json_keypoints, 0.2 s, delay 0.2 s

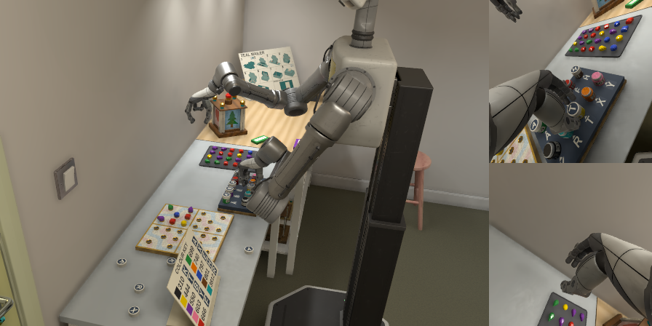R 639 -281 251, 0 0 -100, 100 0 0, 39, tips 14 23 134, 25 78 135, 7 78 136, -11 44 71. L 386 -134 62, 0 0 -100, -86 51 0, 39, tips 14 -22 134, 26 -78 136, 7 -77 135, -11 -45 63. Base. Camera 159 1407 990, 14 -87 -47, -98 -19 4
{"right": {"points": [638.4, -281.2, 371.5, 609.1, -281.0, 251.4, 668.2, -281.1, 251.6], "thumb": [14.0, 22.9, 133.8], "index": [25.3, 78.0, 135.4], "middle": [7.1, 78.5, 135.6], "ring": [-10.8, 43.5, 70.9]}, "left": {"points": [386.2, -133.4, 181.8, 360.6, -118.7, 61.7, 411.6, -148.6, 61.8], "thumb": [13.9, -22.1, 134.3], "index": [26.0, -77.8, 136.2], "middle": [7.0, -77.0, 135.4], "ring": [-10.9, -45.0, 63.4]}, "base": [0.0, 0.0, 0.000]}

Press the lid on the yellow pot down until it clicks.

{"right": {"points": [638.3, -281.2, 371.7, 608.8, -281.0, 251.6, 668.2, -281.0, 251.7], "thumb": [13.7, 22.6, 133.9], "index": [25.4, 78.0, 135.4], "middle": [7.0, 79.0, 135.5], "ring": [-10.8, 43.5, 71.0]}, "left": {"points": [386.8, -134.4, 197.1, 362.0, -119.6, 76.8, 413.5, -149.3, 77.3], "thumb": [14.3, -22.6, 134.3], "index": [26.1, -78.5, 135.2], "middle": [7.0, -78.2, 135.4], "ring": [-10.9, -43.9, 71.0]}}
